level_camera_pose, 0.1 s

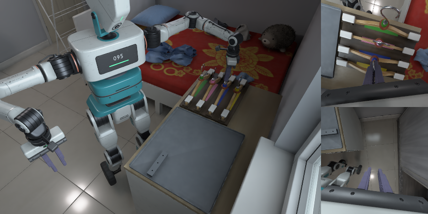R -403 744 442, 0 100 0, -73 0 -68, 26. L 391 832 1083, 0 100 0, 17 0 99, 3. Base. Camera 1772, -1 70 71, 100 2 0
R399686360500600500427500432026 L598708521500600500517500599003 B500500500

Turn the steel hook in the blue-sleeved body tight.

L598708521500600500559500581000
